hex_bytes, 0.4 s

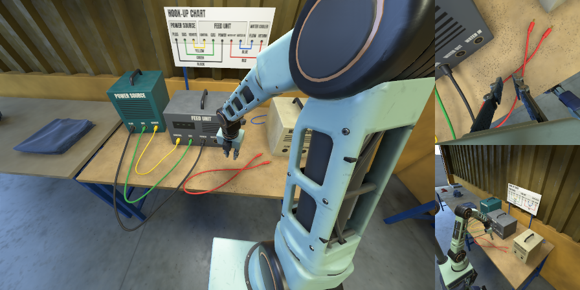R 66 537 448, 10 97 21, 92 0 -40, 27. Base. Camera 662, 0 72 69, 100 0 0

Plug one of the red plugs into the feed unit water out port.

B1EAEF90B711913B3ACD7800800800
